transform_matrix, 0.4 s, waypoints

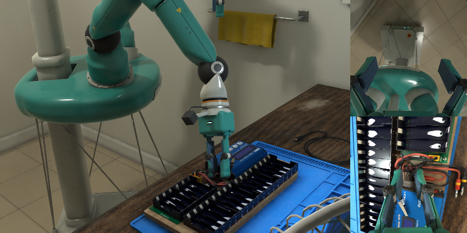R 359 -668 49, -1 -49 -87, -75 58 -32, 20. L 434 -63 290, 0 0 -100, 0 -100 0, 96. Camera 264 -1489 559, 0 91 -41, 100 -3 -6
right matrix: -0.661 -0.750 -0.012 0.359 -0.648 0.579 -0.494 -0.668 0.377 -0.319 -0.869 0.049; gripper: 0.020
left matrix: 1.000 -0.001 0.000 0.434 -0.001 -1.000 -0.003 -0.063 0.000 0.003 -1.000 0.290; gripper: 0.096

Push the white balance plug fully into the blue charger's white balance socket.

right matrix: -0.660 -0.751 -0.007 0.362 -0.651 0.577 -0.493 -0.667 0.374 -0.321 -0.870 0.048; gripper: 0.014
